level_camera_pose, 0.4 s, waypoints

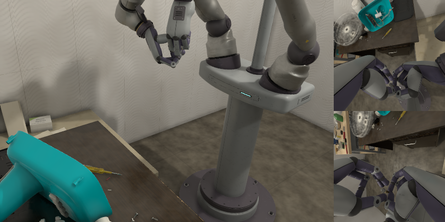R 83 340 1000, 99 4 -12, -10 85 -51, 0, tips 17 42 113, 24 57 114, 6 32 81, -11 28 72. L 60 313 982, 24 82 52, 24 -57 79, 17, tips 17 -35 137, 24 -68 138, 5 -68 138, -11 -30 88. Camera 1340, 3 49 87, 100 -5 0
R521585500599504488490585449000t500500500i500500500m500500500r500500500 L515578495524582552524443579017t500500500i500500500m500500500r500500500

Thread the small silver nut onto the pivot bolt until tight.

Rt500502498i500497499 L515578496525582552525443578006t500494500i500505500m500505500
